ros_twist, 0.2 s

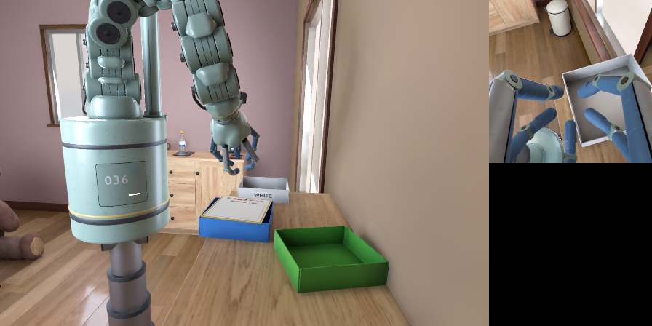R 258 296 102, -57 45 -68, 75 -5 -66, 34, tips 0 -23 191, 23 -7 191, 14 19 191, -14 19 191, -23 -7 192. Camera 957 -36 260, -88 43 -20, 44 90 2

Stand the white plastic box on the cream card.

twist: {linear: {x: -0.117, y: 0.041, z: -0.041}, angular: {x: -0.22, y: 0.14, z: 0.11}}
gripper: {position: 0.035}
thumb: {thumb_x: 0.000, thumb_y: 0.000, thumb_z: 0.000}
index: {index_x: 0.000, index_y: 0.000, index_z: 0.000}
middle: {middle_x: 0.000, middle_y: 0.000, middle_z: 0.000}
ring: {ring_x: 0.000, ring_y: 0.000, ring_z: 0.000}
little: {little_x: 0.000, little_y: 0.000, little_z: 0.000}
